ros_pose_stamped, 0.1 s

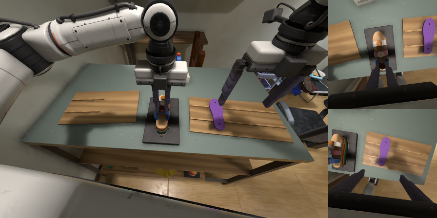R 430 -189 196, 1 0 -100, 12 -99 0, 128. L 406 67 142, 0 0 -100, 12 -99 0, 20. Base. Head 10 52. Camera 144 13 469, 61 11 -78, 17 -98 0
right_pose: {position: {x: 0.4295, y: -0.1886, z: 0.1964}, orientation: {x: -0.998, y: -0.060, z: -0.003, w: 0.001}}
right_gripper: {position: 0.1280}
left_pose: {position: {x: 0.4059, y: 0.0669, z: 0.1422}, orientation: {x: -0.998, y: -0.059, z: 0.000, w: 0.002}}
left_gripper: {position: 0.0196}
base: {forward: 0.0000, left: 0.0000, turn_left: 0.000}
head: {pan: 0.175, tilt: 0.899}

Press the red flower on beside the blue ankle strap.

right_pose: {position: {x: 0.4301, y: -0.1886, z: 0.1958}, orientation: {x: -0.998, y: -0.060, z: -0.002, w: 0.001}}
left_pose: {position: {x: 0.4060, y: 0.0669, z: 0.1307}, orientation: {x: -0.998, y: -0.059, z: 0.002, w: 0.003}}
left_gripper: {position: 0.0000}
head: {pan: 0.174, tilt: 0.899}
